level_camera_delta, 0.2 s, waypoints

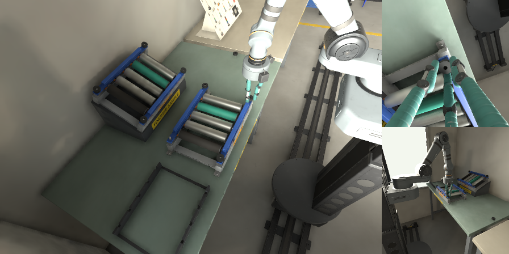R 204 706 677, 0 100 0, 98 0 -18, 27. Base. Camera 799, -8 80 60, 100 10 0

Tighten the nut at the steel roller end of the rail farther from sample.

R501500501500555500492 B500500500
